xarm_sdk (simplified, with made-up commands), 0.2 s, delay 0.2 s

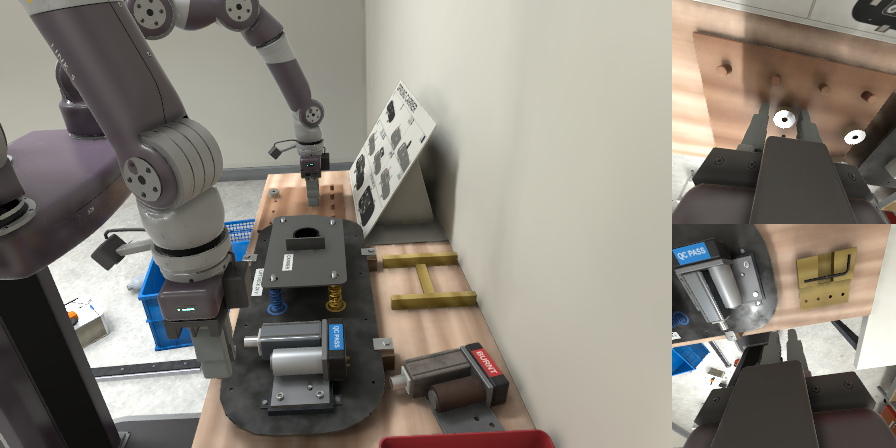R 377 -335 140, 0 0 -100, 1 -100 0, 13. L 451 368 -7, -1 0 -100, 0 -100 0, 41. Base. Camera 512 -696 497, -1 88 -48, 100 -2 -5
right.set_servo_cartesian([376.5, -335.3, 140.4, 180.0, -0.2, 0.5])
right.set_gripper_position(115)
left.set_servo_cartesian([451.0, 368.3, -6.9, -180.0, 0.3, 0.2])
left.set_gripper_position(374)
base.move(0.0, 0.0, 0.0)

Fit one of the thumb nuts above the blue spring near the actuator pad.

right.set_servo_cartesian([376.4, -335.4, 140.5, 180.0, -0.1, 0.5])
left.set_servo_cartesian([450.9, 368.2, -6.9, -180.0, 0.4, 0.2])
left.set_gripper_position(12)
